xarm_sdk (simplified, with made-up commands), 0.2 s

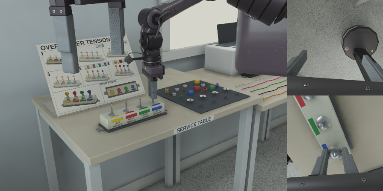R 470 -207 929, 0 0 -100, 67 -74 0, 26. L 286 393 1221, 0 0 -100, 0 -100 0, 110. Base. Camera 37 742 1308, 42 -84 -34, -90 -43 -3
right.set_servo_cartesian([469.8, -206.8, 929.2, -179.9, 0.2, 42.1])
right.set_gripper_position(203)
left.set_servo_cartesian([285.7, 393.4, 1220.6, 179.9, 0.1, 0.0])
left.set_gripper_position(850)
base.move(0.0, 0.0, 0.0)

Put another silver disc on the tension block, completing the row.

right.set_servo_cartesian([470.0, -207.5, 924.3, -179.9, 0.1, 42.1])
right.set_gripper_position(2)
left.set_servo_cartesian([285.8, 393.5, 1220.5, 179.9, 0.0, 0.0])
base.move(0.0, -0.3, 0.0)
